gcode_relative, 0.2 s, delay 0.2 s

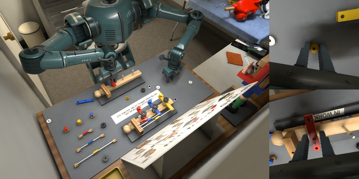R 301 -171 948, 0 0 -100, 0 100 0, 25. L 436 150 884, 1 0 -100, 1 100 0, 21. Base. Camera 857 -430 1699, -48 36 -80, 58 82 2

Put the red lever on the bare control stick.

T1 G91 G1 X0.0 Y0.0 Z3.0 A0.0 B0.0 C0.0 S34.9
T2 G91 G1 X-0.9 Y-1.3 Z3.5 A0.0 B0.0 C0.0 S0.3
